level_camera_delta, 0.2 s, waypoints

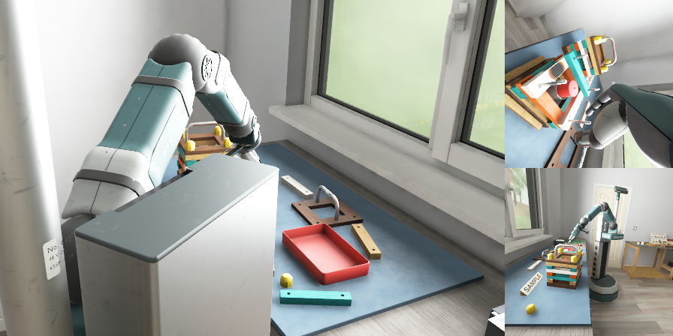R 38 540 1276, 50 85 17, -31 0 95, 23, tips 15 21 124, 15 73 125, 6 43 74. Base. Camera 714, 1 38 92, 100 -3 0

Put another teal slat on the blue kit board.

R466493540500499500499t500500500i500500500m500500500 B500500499
